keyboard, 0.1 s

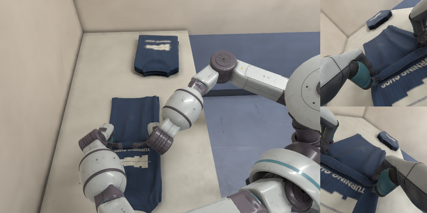R -26 1026 568, -1 100 2, -4 -2 100, 3, tips 18 41 153, 30 62 155, 6 65 154. L -238 1025 560, 0 100 2, 4 2 -100, 2, tips 20 -40 154, 30 -61 155, 6 -63 154. Base. Camera 1049, 0 79 61, 100 0 0

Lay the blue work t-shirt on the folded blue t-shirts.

R> x3 L> x2
